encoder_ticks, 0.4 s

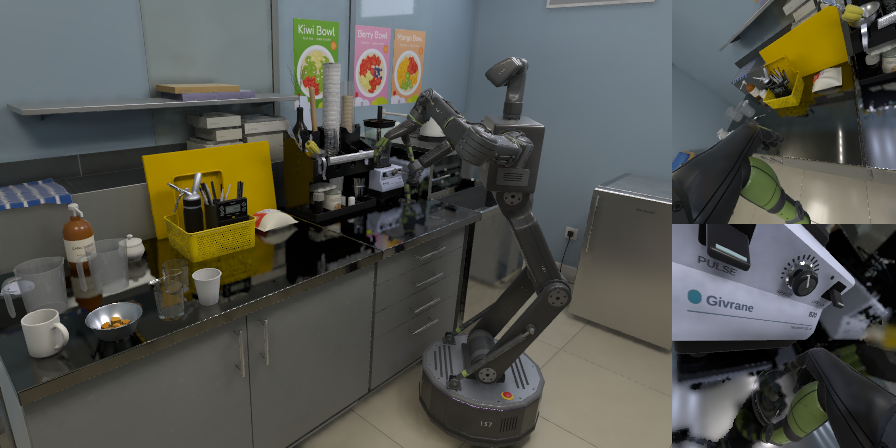R joints 50 77 -86 88 40 -65 116, 377 -596 13, 1 0 -100, 14 -99 0, 58, tips 15 -3 124, 15 97 126, 6 43 72, -10 41 64, -21 39 58. L joints 108 62 -78 125 80 -91 62, 427 226 391, 0 0 -100, -100 0 0, 96, tips 15 12 123, 21 -106 124, 4 -106 125, -13 -107 122, -28 -104 102. Torso joints 479. Base. Camera 371 1801 707, 15 -93 -33, -99 -17 2
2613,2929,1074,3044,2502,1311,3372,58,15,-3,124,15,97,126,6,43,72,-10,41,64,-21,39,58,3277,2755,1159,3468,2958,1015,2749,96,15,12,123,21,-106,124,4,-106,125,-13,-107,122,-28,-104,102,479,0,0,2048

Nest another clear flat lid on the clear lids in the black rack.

2629,2954,1089,3079,2514,1284,3353,43,15,5,125,16,89,127,6,43,68,-10,41,60,-21,40,55,3277,2756,1159,3468,2959,1015,2749,96,15,12,123,21,-106,124,4,-106,125,-13,-107,122,-28,-104,102,479,0,0,2048
